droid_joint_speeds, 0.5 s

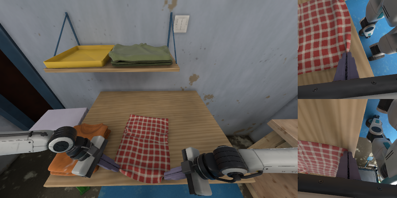R joints 75 60 -114 137 -123 39 -4, 267 -82 858, 5 55 -84, -100 5 -2, 1. L joints 90 64 -122 129 87 -43 -42, 297 149 857, -6 -45 -89, -98 17 -2, 2. Torso joints 405. Base. Head 0 40. Camera 154 0 1384, 77 0 -64, 0 -100 0

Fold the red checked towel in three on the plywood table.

[0.03, 0.00, 0.00, 0.02, 0.13, 0.02, -0.04, 0.99, 0.02, 0.00, 0.01, 0.01, 0.10, -0.07, 0.00, 0.99, 0.000, 0.000, 0.000, 0.000, 0.00, 0.00]
